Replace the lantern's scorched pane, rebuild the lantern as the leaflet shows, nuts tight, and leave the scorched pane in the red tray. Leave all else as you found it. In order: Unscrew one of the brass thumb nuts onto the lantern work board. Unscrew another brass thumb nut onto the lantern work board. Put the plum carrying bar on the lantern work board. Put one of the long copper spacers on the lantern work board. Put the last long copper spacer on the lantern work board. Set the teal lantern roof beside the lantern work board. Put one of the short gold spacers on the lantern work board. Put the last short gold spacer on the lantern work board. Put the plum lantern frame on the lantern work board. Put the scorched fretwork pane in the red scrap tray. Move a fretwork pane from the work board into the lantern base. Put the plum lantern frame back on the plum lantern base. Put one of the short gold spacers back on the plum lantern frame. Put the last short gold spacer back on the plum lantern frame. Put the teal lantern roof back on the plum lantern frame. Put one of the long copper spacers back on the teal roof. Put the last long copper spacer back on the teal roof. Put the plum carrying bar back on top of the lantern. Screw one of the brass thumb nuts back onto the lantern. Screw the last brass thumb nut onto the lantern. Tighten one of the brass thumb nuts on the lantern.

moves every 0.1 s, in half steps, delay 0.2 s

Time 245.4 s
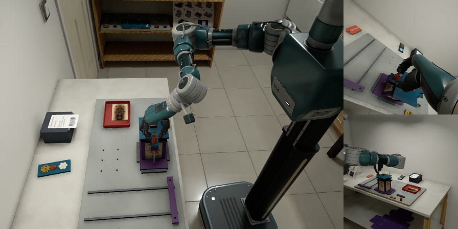C546 R497673394497600500401497490023t514528624i524566626m507566626r490541564l478540558e524629479

R497430553e515458549
R496446579502500498500l500500501e532464577
R495470599e549472592
R498494609
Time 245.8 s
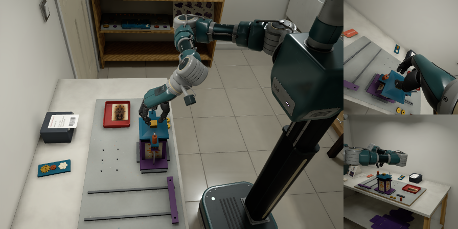C546 R496658404497600500400497491023t514528624i524566626m507566626r490540566l479539559e527620489

R503512610500500498500
R508526608
R512538605
R518546603
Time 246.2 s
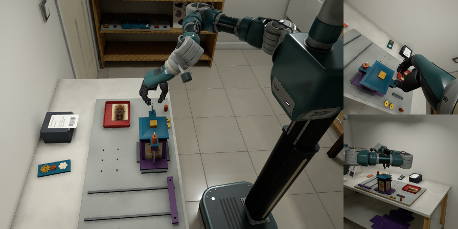C546 R495660426498600500400498491023t514528624i524566626m507566626r490540566l478539559e541618509

R520552599
R523558594500500498500
R527564590
R528570586
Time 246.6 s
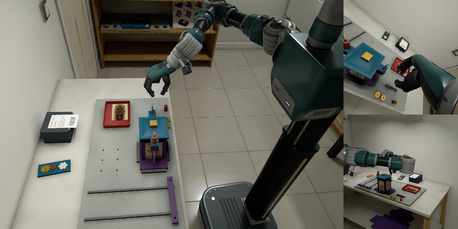C546 R498670447499600500400499490023t514528624i524566626m507566626r490540566l478539559e560617524

R530574582
R529582574
R529588568
R525594556
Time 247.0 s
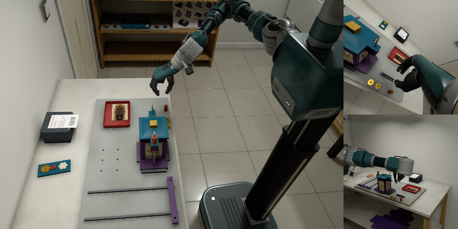C546 R504685464499600500400499490023t514528624i524566626m507566626r490540566l478539559e575613531

R522596544
R517588529
R509570515
R505544506502502500500
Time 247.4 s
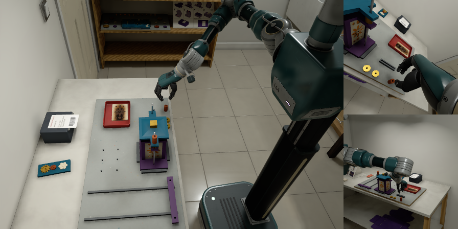C546 R507704474499600500400499490023t514528624i524566626m507566626r490540566l478539559e578614531

R504522500
R502508498
R502502498500500500500
hold
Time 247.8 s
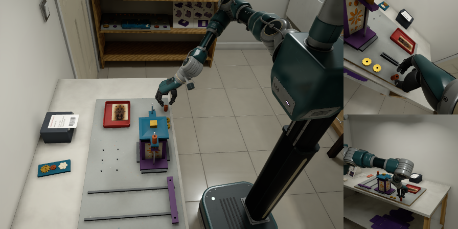C546 R508711475500600501400500491023t514528624i524566626m507566626r490540566l478539559e576616530

hold
hold
R502510500
R502520500
R502528498
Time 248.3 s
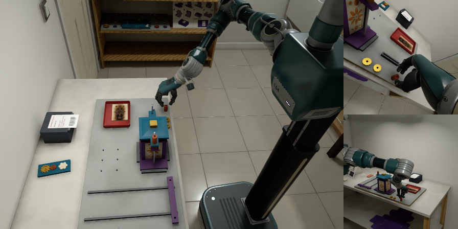C546 R508711475500600500400500491023t514528624i524566626m507566626r490540566l478539559e575617530

R502524498t501503500i500495499m499496499
R502518498t501505500i500493499m499494499
R504508498i500494500m500495500
Rt500504500i500496500m500496500
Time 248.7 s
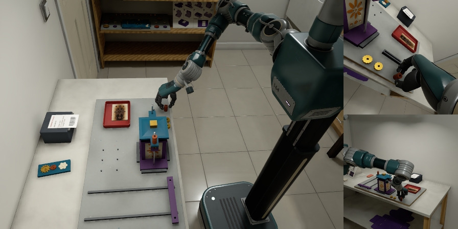C546 R508717475500600500400500491017t515530624i524562625m506563625r490540566l478539559e574619529

Rt500504500i500496500m500496500
Rt499500500i500499500m500499500
Rt500504498i499498499m500499499
Rt501509497i499496498m500497498r500500497l501500498
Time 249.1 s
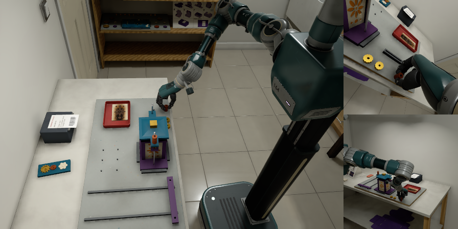C546 R508717475500600500400500491011t515532625i524558626m506559625r490540566l478539559e574619529

Rt501511496i499495498m500495497
Rt501510497m500495498r500500497l501500497
R502496498r500500497
R502490498l501500498
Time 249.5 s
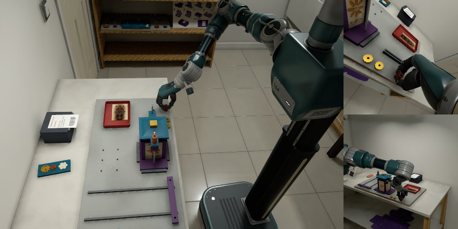C546 R508717475500600500400500491009t515534623i524558625m506559624r490540563l479539557e574619529

R500472496r500500497l500500498
R499448490l500500498
R496424480r500501497l500500498
R491406467
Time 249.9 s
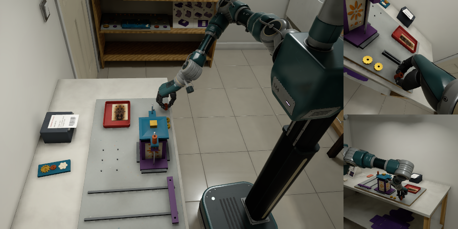C546 R507713474500600500400500491009t515534624i524558625m506559625r490540560l479540555e574618530

R485402453r500501498l500501498
R482404443
R480408436e469498491
R479412432r500501499l500501499
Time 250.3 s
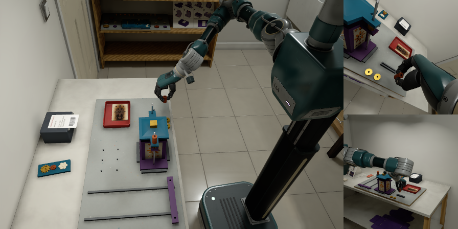C546 R505693466500600500400500491009t515534624i524558625m506559625r490541558l478540552e575614530

R477414426
R477420424
R474424420r500501499
R474428416
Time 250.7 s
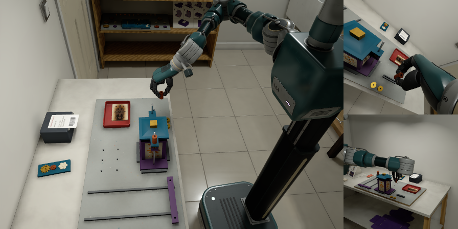C546 R500676452500600500400500491009t515534624i524558625m506559625r490542557l478541551e564616526

R474436416
R474448420e422498445
R482470435
R488492457
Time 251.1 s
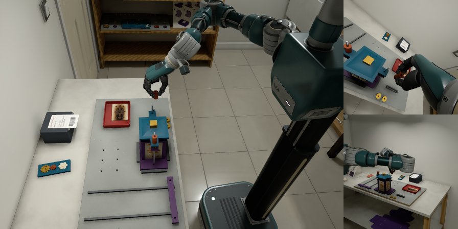C546 R495663435500600500400500491009t515534624i524558625m506559625r490543556l478541551e548617515

R496506476
R499508490
hold
hold
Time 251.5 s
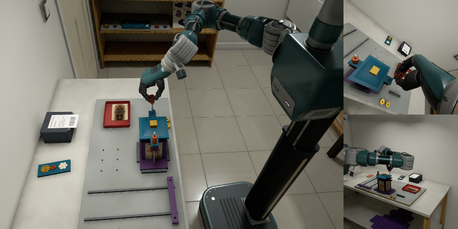C546 R493662429500600500400500491009t515534624i524558625m506559625r490543556l478541551e543618511

hold
hold
hold
R504500500
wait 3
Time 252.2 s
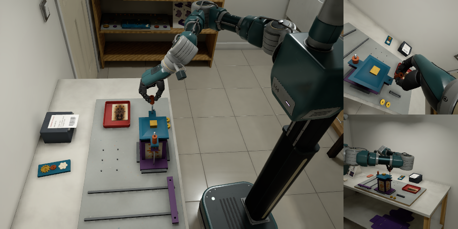C546 R493663429500600500400500491009t515534624i524558625m506559625r490543556l478541551e543618511

R504500498500500504500
R506504499499500508500
R506508499
R506510499
R504508498
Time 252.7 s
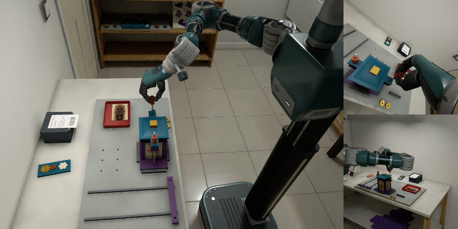C546 R493664429496600499400496491009t515534624i524558625m506559625r490543556l478541551e544619512

hold
hold
hold
R504514498
R504528498
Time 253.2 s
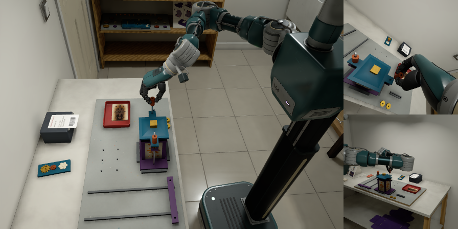C546 R493665429497600499400496491009t515534624i524558625m506559625r490543556l478541551e544619512

R504538500502498500500
R502538498
R502540498
R502538498
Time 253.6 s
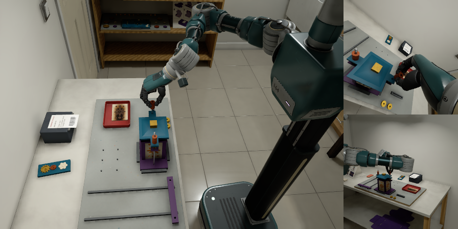C546 R493672429497600500401497490009t515534624i524558625m506559625r490543556l478541551e544622511

R504526500
R504512500
hold
R502500498
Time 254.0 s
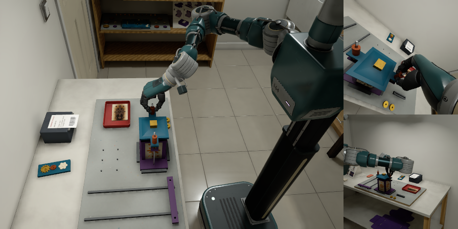C546 R493677430497600500401497490009t515534623i524558625m506559625r490543556l478541551e545624511

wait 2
Rt500504499i499498499m500498499
Rt499500500i500499500m500499500
Rt500499500i500501500m500501500
Rt500499500i500502500m500502500
Rt500499500
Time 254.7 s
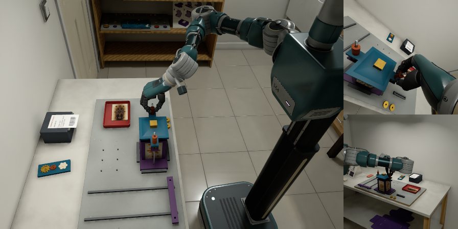C546 R493678429497600500401497490011t515533624i524558625m506560625r490543556l478541551e545625511

hold
R504494498t500495500i500505500m500505500
R504486498t500493500i500508500m500507500r500498503l500499504
R502476498r500498506l500499503
R502470500r500498505l501498506
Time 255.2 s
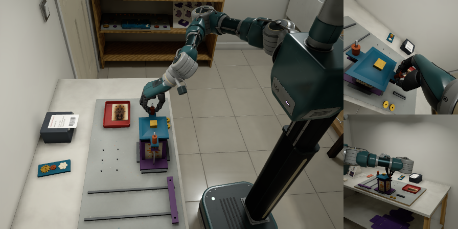C546 R493677429497600500401497490018t515530624i524563625m506564625r490543556l478541551e545624511

R506458497
R509442491r500500502l501499504e494474501
R520436480r500500502e487476495
R537444464500500500500r500500502e478482484
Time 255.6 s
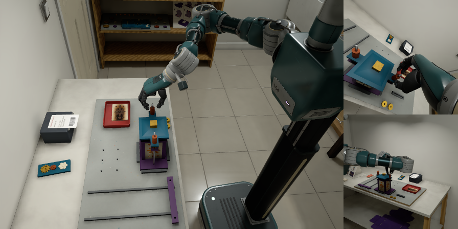C546 R494670429497600500401497490028t515525624i524568625m506568625r490540562l479539558e544621511

R555466446r500500502l500500501e467496469
R566490431r500500502e455508450
R569514421500500498500e449526435
R564532415e446532423
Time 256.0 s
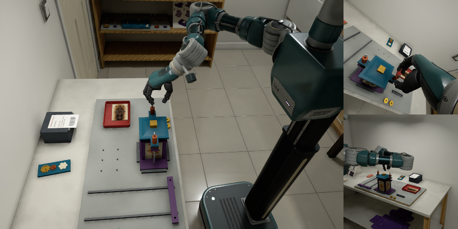C546 R502661422496600500401496490028t515525624i524568625m506568625r490540565l479539559e537620505

R556544414
R546552413
R538558412500500498500
R528562413
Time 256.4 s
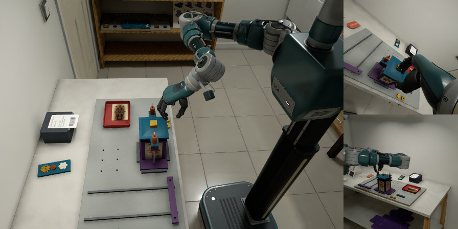C546 R514668405497600500401497490028t515525624i524568625m506568625r490540566l479539560e527628487

R520566414e482542413
R512568414
R504570413500500498500
R498572416
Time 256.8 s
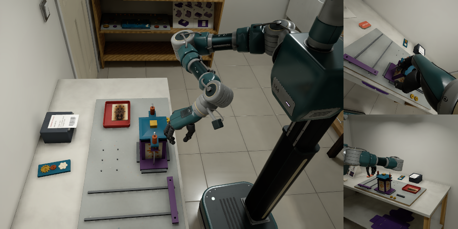C546 R519681388498600500400498491028t515525624i524568625m506568625r490540566l479539560e523637468

R492574418
R489576423e509532431
R485578429500500500500e512528435
R484578435e514530440
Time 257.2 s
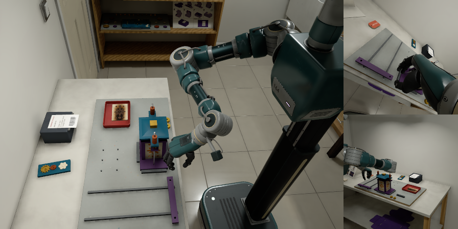C546 R518696371500600500400500491028t515525624i524568625m506568625r490540566l479539560e525646452

R487570449e518530454
R493556469e515524470
R497538486
R500522496
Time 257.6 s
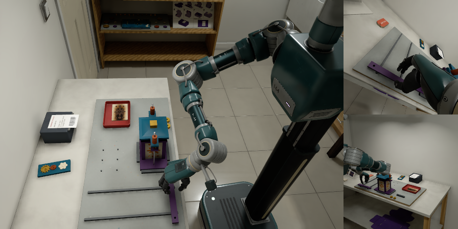C546 R515711359500600501400500491028t515525624i524568625m506568625r490540566l479539560e528651442

R500508498
R500502500
hold
R502500500
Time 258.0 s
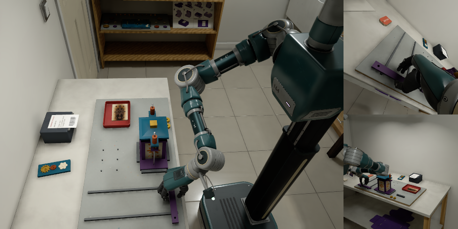C546 R514715358500600500400500491028t515525624i524568625m506568625r490540566l479539560e529652442

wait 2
R502512498500498500500
R502522498500496500500t500501500i500498500m500498500
R502522500t500503500i500496500m500496500
R502510500
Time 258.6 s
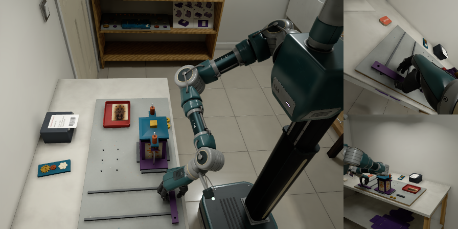C546 R514717358500600500401500490028t515525624i524568625m506568625r490540566l479539560e530653442

Rt500503500i500496500m500496500
Rt500503500i500496500m500496500
hold
Ri499499500m500499500
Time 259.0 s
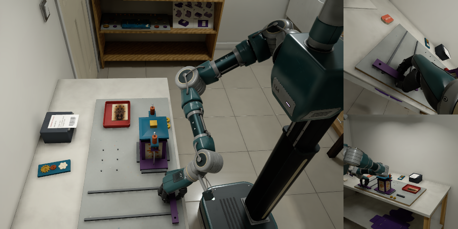C546 R514719358500600500401500489021t515528624i524564625m506564625r490540566l479539560e530654442

Rt501509498i499497499m500497499r500500498l500500498
Rt501515496i499494498m499494497r500500497l501500497
Rt501516496i499493498
R502498498t501516495i499491497m499491496r500500497l501501497
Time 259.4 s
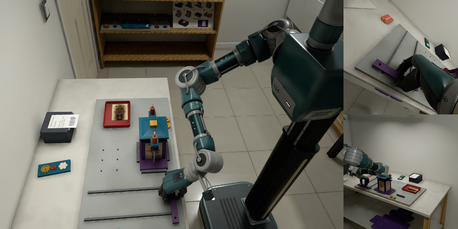C546 R514719358500600500401500489018t515530624i524563625m506563625r490540564l479539558e530654442

R502492498m500492497r500500497
R502472502l500500498
R505448510r500500497l500500498e483476514
R510428525e478466526
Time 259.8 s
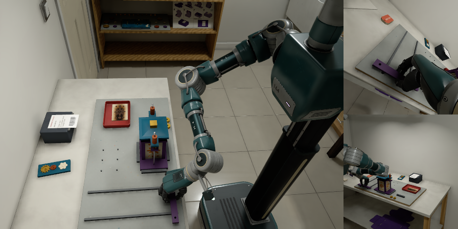C546 R514717358500600500401500489017t515530624i524562625m506562625r491540560l479540555e530653442

R516416543r500501497l500501498e478464542
R520412558e481464556
R521414568e484464564
R515420575r499501499l500501499e489462569
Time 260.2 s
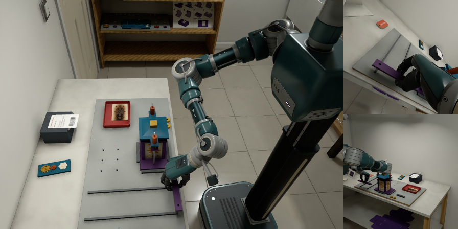C546 R517701366500600500401500489017t515530624i524562625m506562625r491541557l479540553e525646450

R511424577e493462575
R502426580e498458579
R492428581r500502499l500501499e502454584
R480432580e508454588
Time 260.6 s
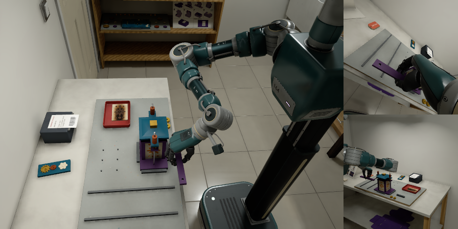C546 R519685382499600500401499489017t515530624i524562625m506562625r490541557l478541552e523639465

R467436579e515450589
R453440575502502500500e519448589
R438444570
R432454563
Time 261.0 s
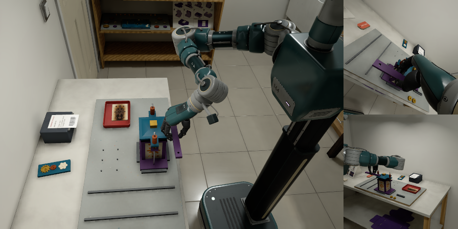C546 R512672398500600500401500489017t515530624i524562625m506562625r490543556l478542551e526629483

R427468555
R438484542
R456500526
R477508512
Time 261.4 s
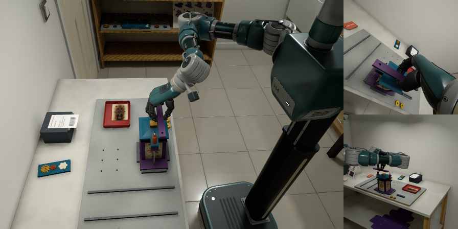C546 R497665410500600500401500490017t515530624i524562625m506562625r490543556l478542551e530623495

R492508503
hold
hold
R504500500
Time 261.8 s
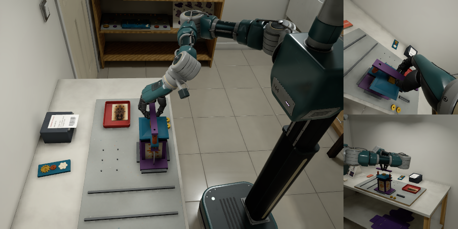C546 R494666411500600500401500490017t515530624i524562625m506562625r490543556l478542551e531623496

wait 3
R504502498
R504504498498502498500
R504508498
R502508500
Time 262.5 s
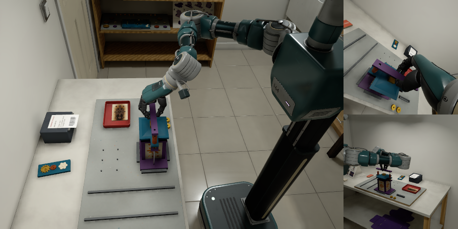C546 R494667411500600500400500490017t515530624i524562625m506562625r490543556l478542551e532623496

R504508498
R504504498
hold
hold
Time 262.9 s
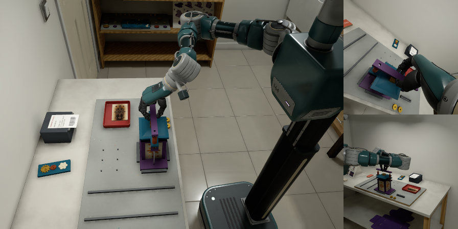C546 R495669411500600499400500491017t515530624i524562625m506562625r490543556l478542551e532624496

R502514498
R504526498
R504526500
R502514500500500502500
hold
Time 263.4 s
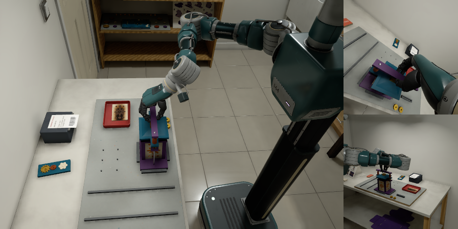C546 R495672411500600499400500491017t515530624i524562625m506562625r490543556l478542551e532626496

hold
Rt502512497i499494499m500494498
Rt501504499i500498499m500498499
Rt500499500i500501500m500501500
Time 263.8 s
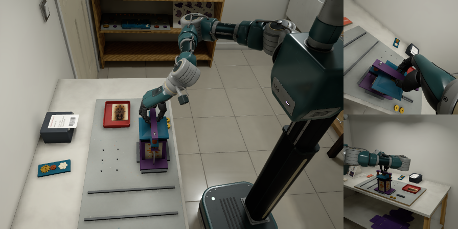C546 R494673412500600499400500491017t515530624i524562625m506562625r490543556l478542551e533626497

R504502498t500499500
Rt500499500i500502500m500502500
Rt500498500i500502500m500502500
Ri500502500m500502500
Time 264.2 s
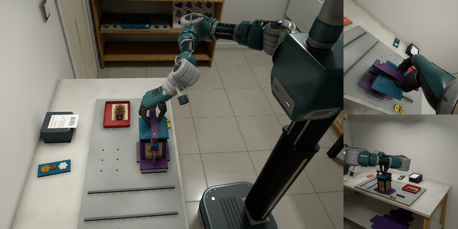C546 R495673412500600499400500491021t515528624i524564625m507564625r490543556l478542551e533627497

hold
R502496498t500498500i500503500m500503500r500498504l501498502
R502484498t500498500i500504500m500504500l500499503
R504470500t500498500r500498507l500499504e498480504
R515462511r500500504l500499503
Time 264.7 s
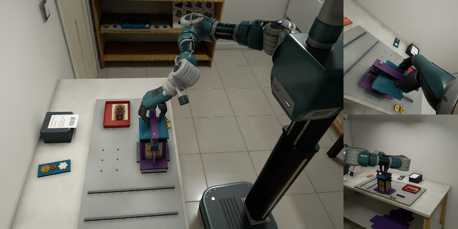C546 R495672411500600499400500491027t515525624i524568625m507568625r490541559l478541553e532626496

R529464527r500500504l501497504
R548476556l501498503
R560494579r500500502
R559516593r500500502l500500501
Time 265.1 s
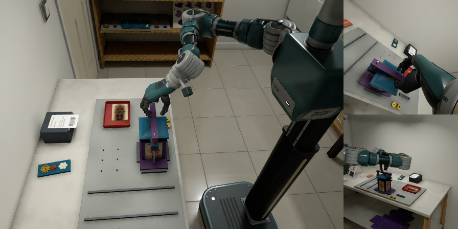C546 R499666417500600499400499491030t515524624i524569625m507570625r490541564l479538557e536622503

R549534594l500500501
R535556591502500498500r500499501
R522570586l500501501
R512582579
